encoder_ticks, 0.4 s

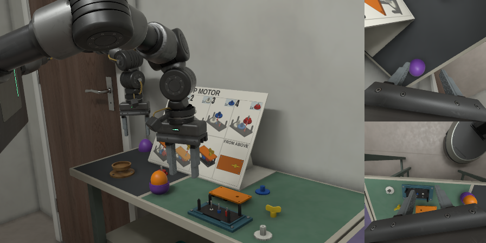R joints 112 29 -120 98 -68 16 107, 550 -250 943, 0 0 -100, -76 64 0, 49. L joints 108 50 -124 109 -67 5 -140, 482 380 882, 0 -1 -100, -96 27 -1, 76. Torso joints 702. Camera 404 -1105 1271, 17 96 -23, 98 -18 -6
3317,2375,678,3157,1273,2230,3264,49,3282,2618,633,3285,1286,2106,460,76,702

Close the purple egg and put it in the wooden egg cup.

3318,2376,678,3160,1273,2229,3266,49,3194,2597,618,3150,1346,2094,367,76,702
